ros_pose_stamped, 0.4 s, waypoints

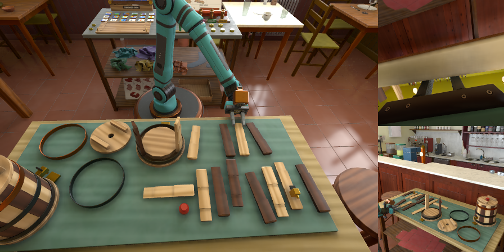R 394 551 25, 95 28 -12, -28 96 0, 36. Base. Camera 1002 485 661, -62 -18 -76, -32 95 3
pose: {position: {x: 0.3944, y: 0.5505, z: 0.0255}, orientation: {x: -0.107, y: 0.741, z: 0.094, w: 0.656}}
gripper: {position: 0.0360}
base: {forward: 0.0000, left: 0.0000, turn_left: 0.000}

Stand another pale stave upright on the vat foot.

pose: {position: {x: 0.3946, y: 0.5504, z: 0.0308}, orientation: {x: -0.107, y: 0.742, z: 0.094, w: 0.655}}
gripper: {position: 0.0000}
base: {forward: 0.0000, left: 0.0001, turn_left: 0.000}
